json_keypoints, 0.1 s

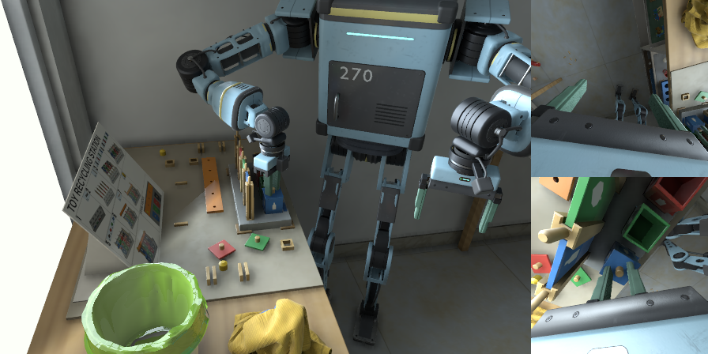R 336 -216 107, 0 1 -100, -97 25 0, 26. L 534 227 269, 0 0 -100, 0 -100 0, 110. Base. Camera 1264 110 771, -79 -30 -54, -35 94 1
{"right": {"points": [335.3, -217.7, 227.1, 357.8, -221.8, 107.0, 313.4, -210.2, 107.1]}, "left": {"points": [534.4, 227.3, 388.6, 534.4, 162.3, 268.6, 534.3, 292.3, 268.5]}, "base": [0.0, 0.0, 0.000]}

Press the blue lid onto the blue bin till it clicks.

{"right": {"points": [335.1, -218.8, 233.1, 357.8, -222.8, 113.0, 312.8, -211.1, 113.1]}, "left": {"points": [534.7, 227.2, 388.9, 534.8, 162.2, 268.9, 534.6, 292.2, 268.9]}, "base": [0.1, 0.1, 0.000]}
